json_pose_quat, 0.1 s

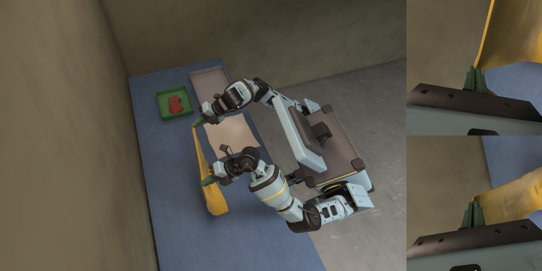R 677 -128 1271, 76 1 -65, -65 1 -76, 2. L 679 145 1263, 75 1 -66, -66 0 -75, 2. Base. Camera 714 537 2179, -6 -55 -83, -99 16 -4
{"right": {"position": [0.677, -0.128, 1.271], "rotation": [0.298, -0.642, 0.643, -0.291], "gripper": 0.002}, "left": {"position": [0.679, 0.145, 1.263], "rotation": [0.296, -0.645, 0.642, -0.290], "gripper": 0.002}, "base": [0.000, 0.000, 0.000]}

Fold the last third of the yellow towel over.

{"right": {"position": [0.686, -0.129, 1.324], "rotation": [0.349, -0.613, 0.619, -0.344], "gripper": 0.000}, "left": {"position": [0.690, 0.148, 1.316], "rotation": [0.350, -0.617, 0.614, -0.345], "gripper": 0.000}}
